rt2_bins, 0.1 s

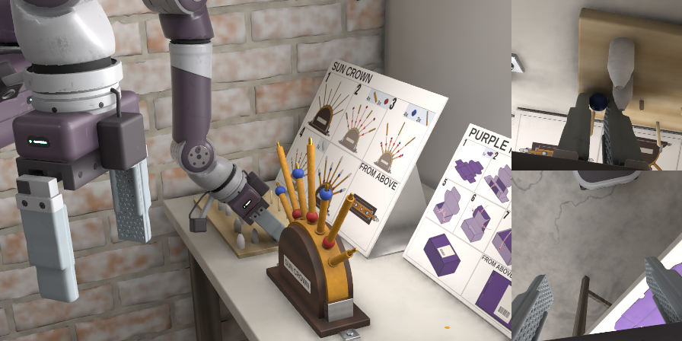R 334 -104 1074, 0 0 -100, 0 100 0, 94. L 227 551 789, 49 42 -77, -66 75 -1, 17. Base. Camera 653 -516 1317, -37 86 -34, 92 38 -5

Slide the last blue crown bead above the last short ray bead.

0 128 128 128 128 128 128 0 128 128 130 128 128 128 220 128 128 128
